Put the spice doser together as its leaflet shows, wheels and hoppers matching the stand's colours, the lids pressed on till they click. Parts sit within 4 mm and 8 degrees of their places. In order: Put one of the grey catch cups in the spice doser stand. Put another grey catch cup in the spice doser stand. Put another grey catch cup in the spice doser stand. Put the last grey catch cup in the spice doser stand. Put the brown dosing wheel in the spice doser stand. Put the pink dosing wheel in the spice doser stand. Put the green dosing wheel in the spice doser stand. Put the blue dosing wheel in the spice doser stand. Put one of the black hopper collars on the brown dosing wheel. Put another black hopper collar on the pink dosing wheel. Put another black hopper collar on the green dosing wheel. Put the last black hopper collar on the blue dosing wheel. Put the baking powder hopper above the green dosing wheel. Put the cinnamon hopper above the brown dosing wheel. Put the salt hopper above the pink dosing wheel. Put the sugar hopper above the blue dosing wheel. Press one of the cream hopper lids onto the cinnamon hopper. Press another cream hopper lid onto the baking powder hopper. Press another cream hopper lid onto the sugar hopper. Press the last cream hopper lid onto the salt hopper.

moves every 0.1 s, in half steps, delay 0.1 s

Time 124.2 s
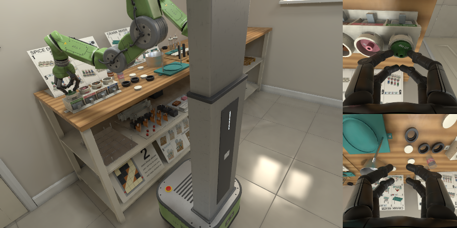C532 R466566564468590530431500427027t518479646i518521647m482522647r482479647e539548505 L361594483473593523433499426027t519522647i518479646m482492642r482507642e449550441

L514474489536500541500
L516484488530500535500
hold
hold
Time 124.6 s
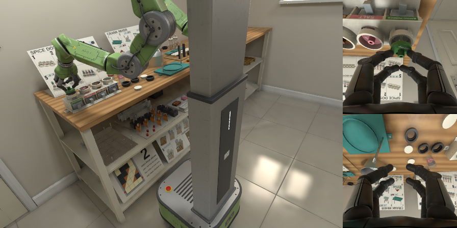C532 R467565564468590530431500427027t518479646i518521647m482522647r482479647e539548505 L363589482455580539433499425027t519522647i518479646m482492642r482507642e462555435

hold
hold
hold
L506498494511500510500
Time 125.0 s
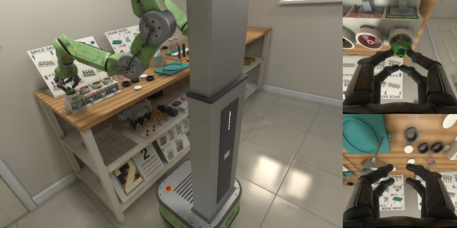C532 R466566565468590530431500427027t518479646i518521647m482522647r482479647e539548505 L362589482455580539433499425027t519522647i518479646m482492642r482507642e463555435

L508496493518500519500
L509498492523500523500
L508498493524500525500
L508500493524500525500
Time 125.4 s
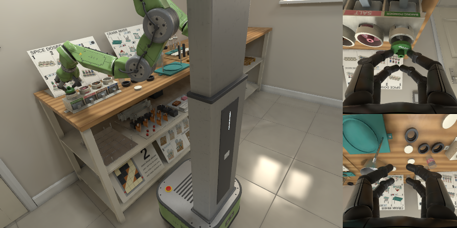C532 R467565564468590530431500427027t518479646i518521647m482522647r482479647e539548505 L363588481446569549433500426027t519522647i518479646m482492642r482507642e469558433

L506500494522500524500
L504498495515498517500
hold
L502498499501500502500
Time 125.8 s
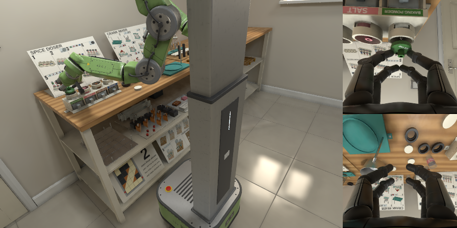C532 R467566564468590530431500427027t518479646i518521647m482522647r482479647e539548505 L364588481437554556434500425027t519522647i518479646m482492642r482507642e478560431

L502500499
hold
hold
L502500499495500496500
L502500499490500492500
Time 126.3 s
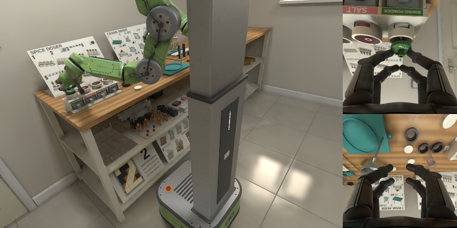C532 R467566564468590530431500427027t518479646i518521647m482522647r482479647e539548505 L364588481437554556433500425027t519522647i518479646m482492642r482507642e478560431

L502504499
L503510498
L505512497499500498500
L505508497497500495500
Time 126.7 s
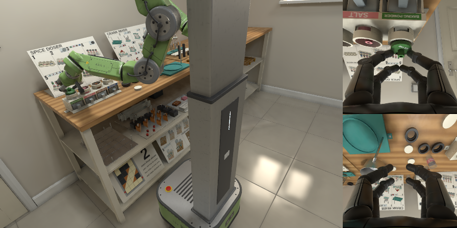C532 R467566564468590530431500427027t518479646i518521647m482522647r482479647e539548505 L364590481439559554433500425027t519522647i518479646m482492642r482507642e477560431

L503506498491500489500
L501504502484500481500
L496504505479500477500
L492506507477500477500
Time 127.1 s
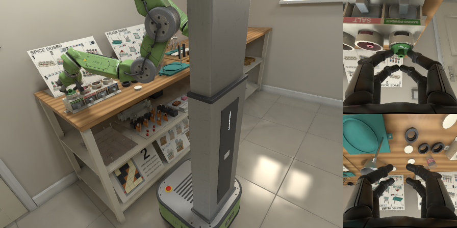C532 R467565564468590530431500427027t518479646i518521647m482522647r482479647e539548505 L364592481445568549434500425027t519522647i518479646m482492642r482507642e474559432

L492508507483500482500
L494506506490500487500
L498510501
L500512500
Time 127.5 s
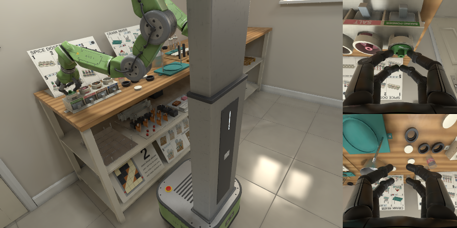C532 R467566564468590530431500427027t518479646i518521647m482522647r482479647e539548505 L363594482454579541434500425027t519522647i518479646m482492642r482507642e465557434

L502514499
hold
hold
L502504499
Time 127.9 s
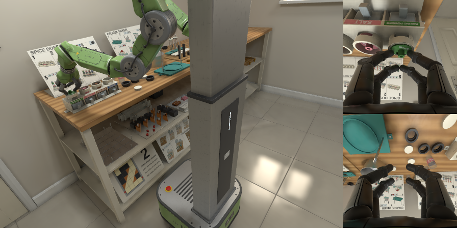C532 R467565564468590530431500427027t518479646i518521647m482522647r482479647e539548505 L363594482454579541434500425027t519522647i518479646m482492642r482507642e464557434

L502496499
L500482500498500501500
L502472499503500505500t500491497i500512497m500498501r500502501
L509472495522500524500
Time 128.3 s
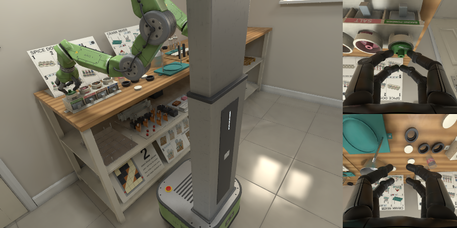C532 R466566564468590530431500427027t518479646i518521647m482522647r482479647e539548505 L362592482454579541434500425027t519522647i518479646m482492642r482507642e464557434

L514480489538500540500t500490497i500513496m500499500r500501500
L515488486529500534500i500514495m500501499r500499499
L507492491513500518500t500489496m500502499r500498499
hold
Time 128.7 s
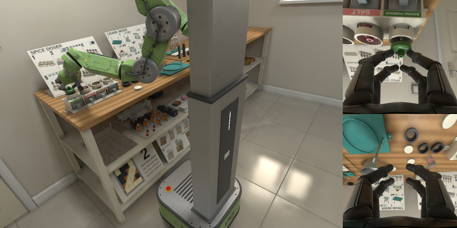C532 R467565564468590530431500427027t518479646i518521647m482522647r482479647e539548505 L364587480440560553433500425027t519522647i518479646m482491642r482508642e476559431

hold
hold
hold
L505500497506500506500
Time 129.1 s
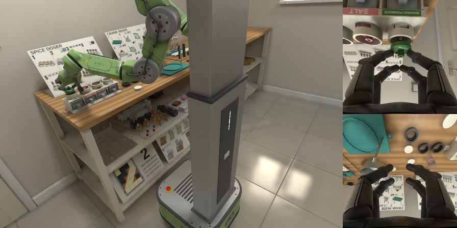C532 R466566564468590530431500427027t518479646i518521647m482522647r482479647e539548505 L364588481440559554433500425027t519522647i518479646m482492642r482507642e477560431

L508504498511500510500
L506512499510500508500
L503514498
L502512496500500500500
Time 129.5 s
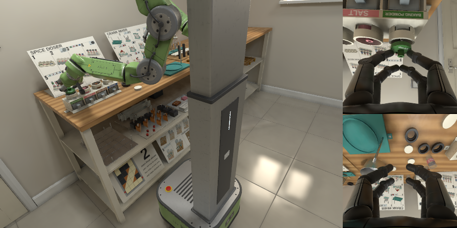C532 R467565564468590530431500427027t518479646i518521647m482522647r482479647e539548505 L364589481437553557433500426027t519522647i518479646m482492642r482507642e479561431

L502510496498500497500
L502506499491500489500
L501504502483500482500
L496500505478500478500
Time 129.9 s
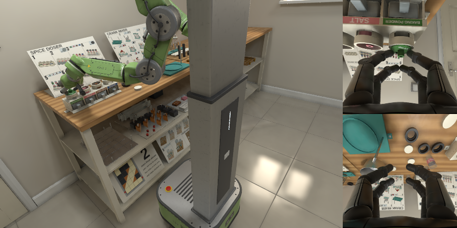C532 R467566564468590530431500427027t518479646i518521647m482522647r482479647e539548505 L364592480440558554433501426027t519522647i518479646m482492642r482507642e478561431

L494504506478500476500
L492504507483500480500
L494506506488500488500
L497510502
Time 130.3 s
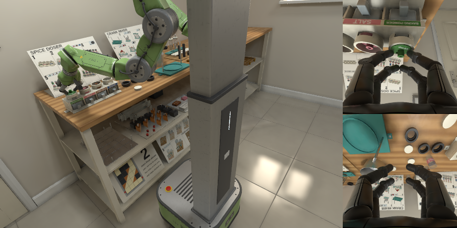C532 R467566564468590530431500427027t518479646i518521647m482522647r482479647e539548505 L363593481449573546433500425027t519522647i518479646m482492642r482507642e470558433

L500512500499500498500
L503514501
hold
hold
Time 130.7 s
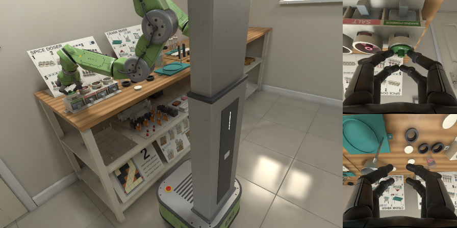C532 R467565564468590530431500427027t518479646i518521647m482522647r482479647e539548505 L363594482450574545434500425027t519522647i518479646m482492642r482507642e467558433

hold
L502504499
L502494499
L502482499
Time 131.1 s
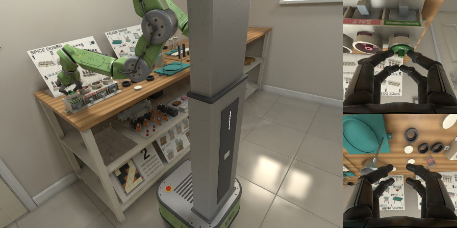C532 R467566564468590530431500427027t518479646i518521647m482522647r482479647e539548505 L363594482450574545434500425027t519522647i518479646m482492642r482507642e468558433

L502472499503500505500t500491497i500512496m500498501r500502501
L509474495522500524500
L515482491538500540500
L513492487529500534500t500490497i500513496m500501500r500499500
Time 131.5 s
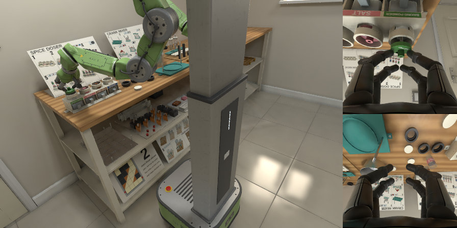C532 R466566564468590530431500427027t518479646i518521647m482522647r482479647e539548505 L363589482444565551433501426027t519522646i518479646m482491643r482508643e471558432

L507492491t500489496i500514495m500502499r500498499
L501496497503500505500
L500502500
hold
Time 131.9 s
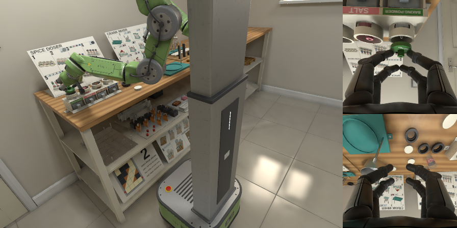C532 R467565564468590530431500427027t518479646i518521647m482522647r482479647e539548505 L364588480437553556433500426027t519522646i518479646m482492642r482507642e479560431

L502496499
L510484494
L522474487499500498500
L544480472493500492500
